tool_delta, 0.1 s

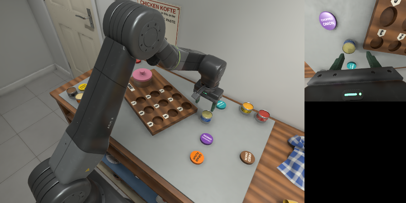R 245 592 562, 11 99 13, -74 0 67, 68. Base. Camera 701, 0 71 70, 100 0 0

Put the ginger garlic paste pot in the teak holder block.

R501475511501500502500 B500500500
